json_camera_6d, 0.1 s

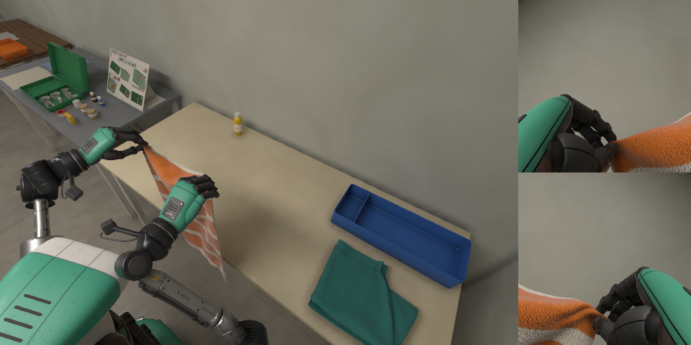R -135 41 606, 36 -10 93, 30 -93 -22, 0, tips 18 46 121, 21 62 127, 1 57 125, -13 50 122, -28 52 109. L -336 -72 706, 55 0 84, -43 85 29, 0, tips 19 -47 122, 23 -62 127, 4 -55 124, -12 -51 122, -27 -53 109. Base. Camera 1761, 1 -68 -74
{"right": {"position": [-0.135, 0.041, 0.606], "rotation": [-0.883, -0.359, 0.304, 0.302, -0.928, -0.220], "gripper": 0.000, "thumb": [0.018, 0.046, 0.121], "index": [0.021, 0.062, 0.127], "middle": [0.001, 0.057, 0.125], "ring": [-0.013, 0.050, 0.122], "little": [-0.028, 0.052, 0.109]}, "left": {"position": [-0.336, -0.072, 0.706], "rotation": [0.715, 0.520, -0.468, -0.434, 0.854, 0.286], "gripper": 0.000, "thumb": [0.019, -0.047, 0.122], "index": [0.023, -0.062, 0.127], "middle": [0.004, -0.055, 0.124], "ring": [-0.012, -0.051, 0.122], "little": [-0.027, -0.053, 0.109]}, "base": [0.000, 0.000, 0.000]}

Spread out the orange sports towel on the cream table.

{"right": {"position": [-0.135, 0.060, 0.626], "rotation": [-0.883, -0.356, 0.307, 0.311, -0.932, -0.187], "gripper": 0.000, "thumb": [0.021, 0.079, 0.099], "index": [0.020, 0.031, 0.113], "middle": [0.004, 0.043, 0.118], "ring": [-0.013, 0.050, 0.122], "little": [-0.028, 0.051, 0.109]}, "left": {"position": [-0.337, -0.054, 0.726], "rotation": [0.715, 0.521, -0.467, -0.456, 0.853, 0.253], "gripper": 0.000, "thumb": [0.021, -0.080, 0.100], "index": [0.019, -0.033, 0.113], "middle": [0.005, -0.045, 0.119], "ring": [-0.012, -0.051, 0.122], "little": [-0.027, -0.053, 0.109]}, "base": [0.000, 0.000, 0.000]}
